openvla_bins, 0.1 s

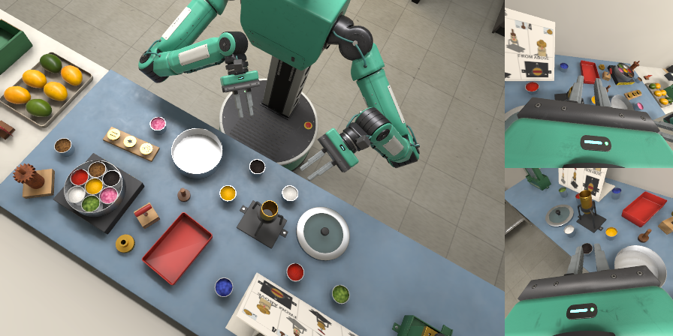R -21 -174 1103, 18 95 25, -95 23 -20, 22. L 148 10 933, -80 59 7, -59 -81 5, 22. Base. Camera 1194, 9 -38 -92

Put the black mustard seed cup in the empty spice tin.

135 142 138 141 128 136 51 136 145 132 134 132 118 51 128 128 128
